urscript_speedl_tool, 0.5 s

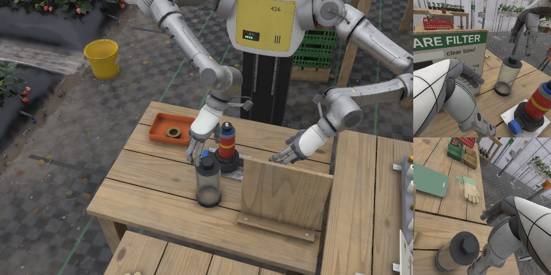R -21 935 815, 0 100 1, -68 1 -74, 95, tips 10 -5 134, 26 107 136, 6 107 135, -11 43 71. L 217 983 855, -55 76 34, 53 0 85, 85, tips 10 0 134, 25 -101 136, 7 -101 135, -11 -44 71. Base. Camera 1186, -2 73 68, 100 2 0

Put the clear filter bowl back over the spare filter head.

speedl(in_tool([0.002, 0.000, 0.147, 0.00, 0.00, 0.00]), a=5) # right
rq_move(22) # right
set_thumb([0.000, 0.000, 0.000]) # right
set_index([0.000, 0.000, 0.000]) # right
set_middle([0.000, 0.000, 0.000]) # right
set_ring([0.000, 0.000, 0.000]) # right
speedl(in_tool([0.000, 0.000, 0.000, 0.00, 0.00, 0.00]), a=5) # left
rq_move(46) # left
set_thumb([0.000, 0.000, 0.000]) # left
set_index([0.000, 0.000, 0.000]) # left
set_middle([0.000, 0.000, 0.000]) # left
set_ring([0.000, 0.000, 0.000]) # left
set_base([0.000, 0.000, 0.000])
